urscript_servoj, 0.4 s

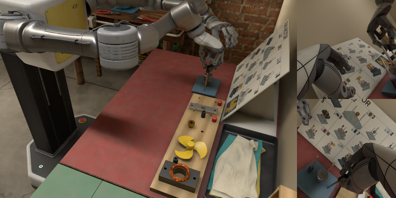R joints 95 26 -83 98 58 -76 88, 662 123 134, 0 0 -100, 98 18 0, 6, tips 17 39 134, 26 61 135, 6 61 136, -11 46 61. L joints 26 68 -18 102 124 -27 -43, 690 326 119, 45 -58 -69, -54 43 -72, 39, tips 14 -23 134, 25 -79 136, 7 -79 135, -11 -80 132. Torso joints 564. Base. Camera 785 -778 677, -30 72 -63, 92 39 1
servoj([1.6517, 0.4495, -1.4435, 1.7156, 1.0116, -1.3290, 1.5410]) # right
rq_move(241) # right
set_thumb([0.017, 0.039, 0.134]) # right
set_index([0.026, 0.061, 0.135]) # right
set_middle([0.006, 0.061, 0.136]) # right
set_ring([-0.011, 0.046, 0.061]) # right
servoj([0.4465, 1.1880, -0.3109, 1.7753, 2.1669, -0.4777, -0.7549]) # left
rq_move(158) # left
set_thumb([0.014, -0.023, 0.134]) # left
set_index([0.025, -0.079, 0.136]) # left
set_middle([0.007, -0.079, 0.135]) # left
set_ring([-0.011, -0.080, 0.132]) # left
set_torso([0.564])
set_base([0.000, 0.000, 0.0000])

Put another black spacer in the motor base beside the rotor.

servoj([1.6220, 0.4394, -1.4605, 1.7142, 0.9753, -1.3176, 1.5551]) # right
rq_move(255) # right
set_thumb([0.015, 0.047, 0.132]) # right
set_index([0.025, 0.058, 0.134]) # right
set_middle([0.006, 0.056, 0.134]) # right
set_ring([-0.011, 0.047, 0.060]) # right
set_base([0.000, 0.000, 0.0003])
